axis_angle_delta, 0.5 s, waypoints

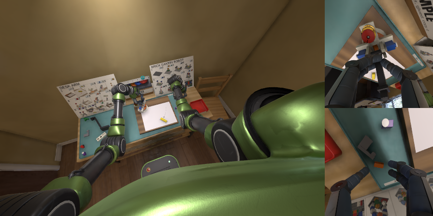R 599 -366 58, 1 0 -100, 35 94 0, 42, tips 0 -30 145, 12 29 146, -12 29 147. L 623 -18 138, -12 -25 -96, 61 -78 12, 1, tips 0 11 144, 12 -1 142, -12 -12 146. Base. Camera 98 -23 890, 47 -16 -87, -33 -94 0

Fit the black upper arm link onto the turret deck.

right position: -0.1 0.0 0.0; rotation: 0.36 0.93 0.00 0.6; gripper: 4.2; thumb: 0.0 0.1 0.0; index: 0.0 0.0 0.0; middle: 0.0 0.0 0.0
left position: 0.0 0.4 1.1; rotation: -0.24 -0.71 0.66 0.1; gripper: 1.1; thumb: 0.0 0.4 0.0; index: 0.0 -0.5 0.1; middle: 0.0 -0.4 0.1
base: 0.0 0.0 0.0
